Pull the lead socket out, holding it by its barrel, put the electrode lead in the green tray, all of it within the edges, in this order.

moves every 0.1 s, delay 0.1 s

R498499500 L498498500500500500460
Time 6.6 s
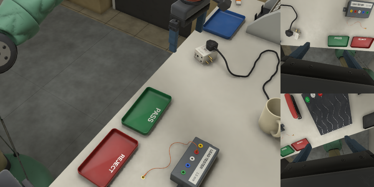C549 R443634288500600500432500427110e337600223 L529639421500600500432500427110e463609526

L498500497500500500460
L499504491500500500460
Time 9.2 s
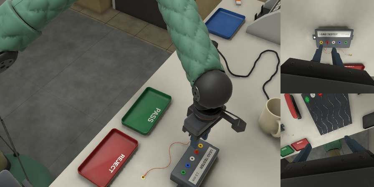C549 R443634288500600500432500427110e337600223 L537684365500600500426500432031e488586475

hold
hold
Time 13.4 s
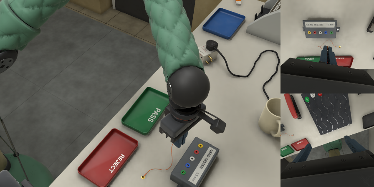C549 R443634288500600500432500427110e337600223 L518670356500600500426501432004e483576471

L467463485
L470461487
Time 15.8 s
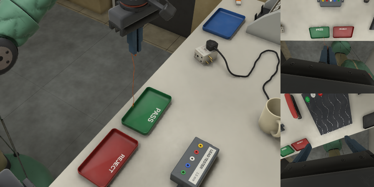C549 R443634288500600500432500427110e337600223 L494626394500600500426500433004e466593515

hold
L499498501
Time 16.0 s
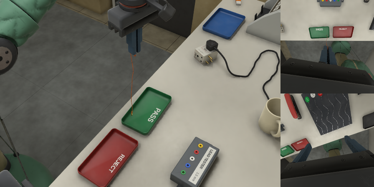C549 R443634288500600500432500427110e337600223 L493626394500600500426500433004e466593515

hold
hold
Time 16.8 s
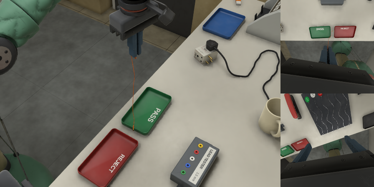C549 R443634288500600500432500427110e337600223 L494632398500600500426500432004e467602519

L512511537e513569514
L509503532
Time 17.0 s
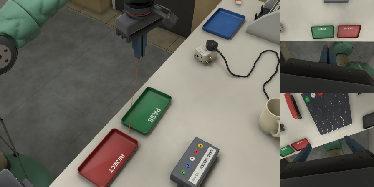C549 R443634288500600500432500427110e337600223 L497638404500600499426499432004e470616523

L505501520
L502500511
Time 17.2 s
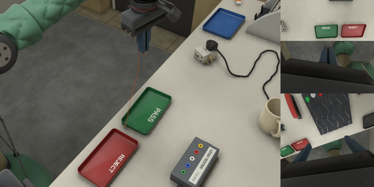C549 R443634288500600500432500427110e336600223 L500639412500600499426499433004e474635525

L500500507
L500500506
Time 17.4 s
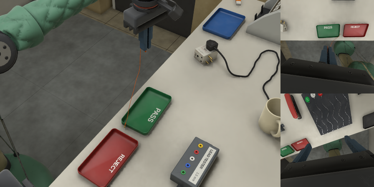C549 R443634288500600500432500427110e336600223 L500639414500600500426500433004e475637525

L501500507e499504502
L501501508e496498503
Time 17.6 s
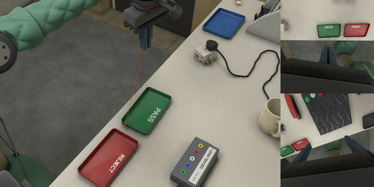C549 R443634288500600500432500427110e337600223 L501640415500600500426500433004e476642524

L500500508e491491508
L500501507e491491508
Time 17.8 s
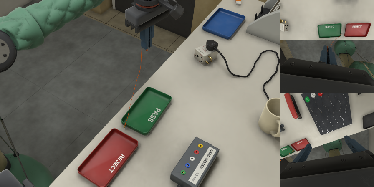C549 R443634288500600500432500427110e337600223 L501640416500600500426500433004e475642525

L500500507e492493507
L500501506e494495505
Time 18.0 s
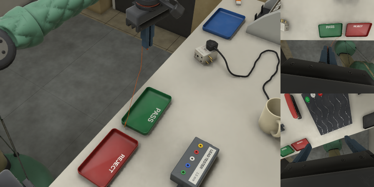C549 R443634288500600500432500427110e337600223 L502641418500600500426500432004e471638528

L501502506e494494504
L501501507e493495506
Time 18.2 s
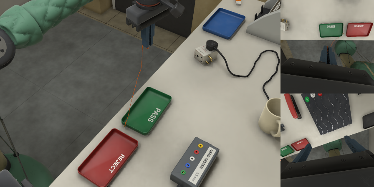C549 R443634288500600500432500427110e337600223 L502641419500600500426500432004e470636529

L501500507
L500500506
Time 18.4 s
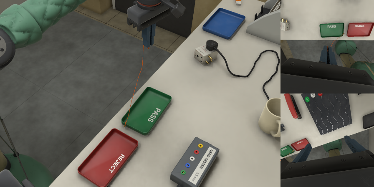C549 R443634288500600500432500427110e337600223 L503642420500600500426500432004e466633532

L500501506
L502506510
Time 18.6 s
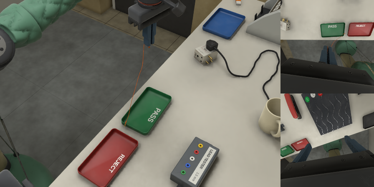C549 R443634288500600500432500427110e337600223 L503642421500600500426500433004e464631533

L507518522
L511532530
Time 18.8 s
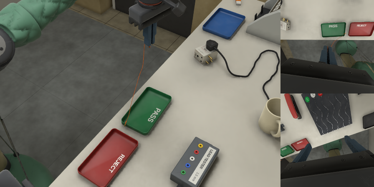C549 R443634288500600500432500427110e337600223 L504645424500600500426500433004e457626537

L511540529
L511546521
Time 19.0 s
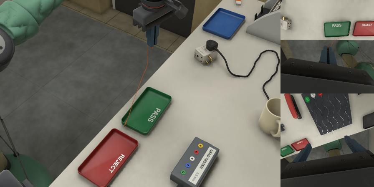C549 R443634288500600500432500427110e337600223 L506650429499600500426500432004e452623540

L512549512
L512549502
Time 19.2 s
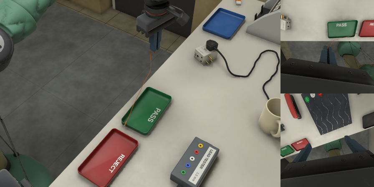C549 R443634288500600500432500427110e337600223 L509660434500600500426500433004e446619543

R499499499 L511548491501500498500
L511545479503500497500
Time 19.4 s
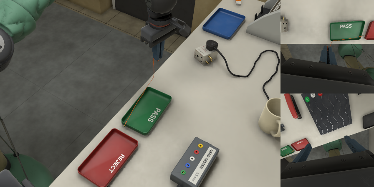C549 R443634288500600500432500427110e337600223 L511671435500600500426500433004e446619543

L511536467505500496500e550539476
L508527458506500496500
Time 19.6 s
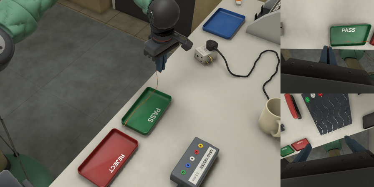C549 R443634288500600500432500427110e337600223 L514681431501600502426502433004e452622540

L502521455507500495500
R498498501 L496517455508500495500
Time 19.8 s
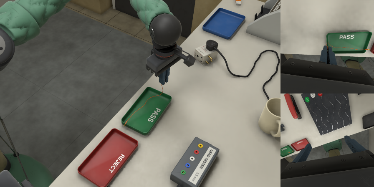C549 R443634288500600500432500427110e337600223 L516687423504600506426507433004e463632535

L485516458509500494500
L475516463510500494500
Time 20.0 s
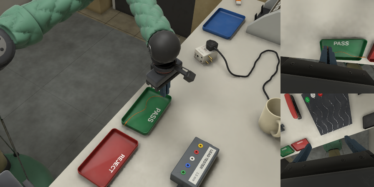C549 R443634288499600500432500427110e337600223 L516691414507599512427513433004e473644527

L476511475508500495500
L484505487505500497500
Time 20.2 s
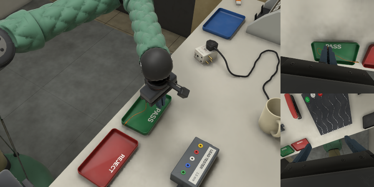C549 R443634288500600500432500427110e337600223 L511695405511598519427521434004e483658518

L487503493503500498500
R498499501 L487503494503500498500
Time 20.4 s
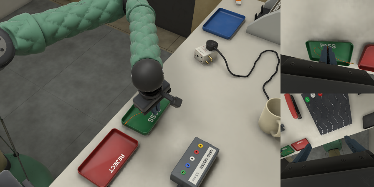C549 R443634288500600500432500427110e337600223 L508697402514596523428525435004e486663513

L487503493503500498500e510508484
L488503494504500499500e510499486
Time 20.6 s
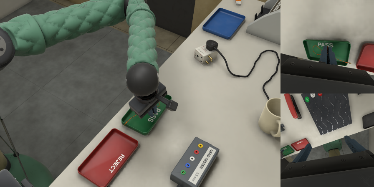C549 R443634288500600500432500427110e337600223 L506698401515596525429528436004e487666511

R499499499 L489502495503500498500e508493490
L489503495503500498500e508493491
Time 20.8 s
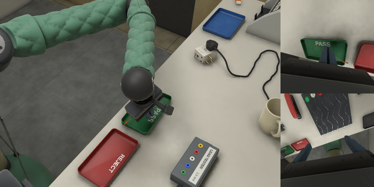C549 R443634288500600500432500427110e337600223 L503699399516595527429531437004e489665508

R498498500 L488502495503500498500e509491488
L489502495503500498500e509491488
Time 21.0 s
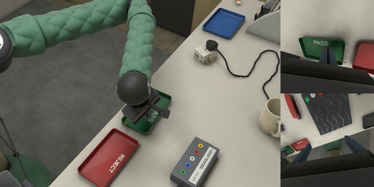C549 R443634288500600500432500427110e337600223 L501700398518594529429533437004e491663507

L490502496503500498500e508491490
L492501497e506492491
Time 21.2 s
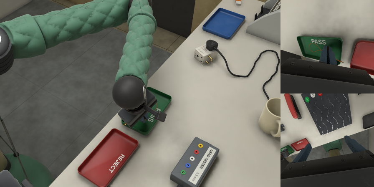C549 R443634288500600500432500427110e337600223 L499700397519593531430535438004e492661505

L495500499501500500500e504495493
Le502500497
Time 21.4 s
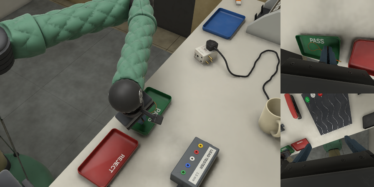C549 R443634288500600500432500427110e337600223 L498701397520592533430537439004e493659504

hold
hold
